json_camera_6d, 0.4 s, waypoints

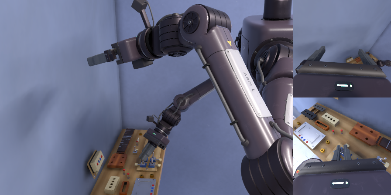R -15 252 1454, -58 80 -16, -55 -24 80, 10. L -86 -102 842, -70 10 71, 65 -30 69, 110. Base. Camera 1592, -3 -95 -31
{"right": {"position": [-0.015, 0.252, 1.454], "rotation": [-0.596, -0.557, -0.578, -0.551, -0.240, 0.800], "gripper": 0.010}, "left": {"position": [-0.086, -0.102, 0.842], "rotation": [-0.282, -0.948, -0.146, 0.654, -0.301, 0.694], "gripper": 0.110}, "base": [0.000, 0.000, 0.000]}

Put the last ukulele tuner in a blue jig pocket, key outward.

{"right": {"position": [-0.014, 0.250, 1.453], "rotation": [-0.599, -0.553, -0.579, -0.551, -0.240, 0.799], "gripper": 0.022}, "left": {"position": [-0.086, -0.103, 0.841], "rotation": [-0.280, -0.949, -0.146, 0.654, -0.300, 0.694], "gripper": 0.110}, "base": [0.000, 0.000, 0.000]}
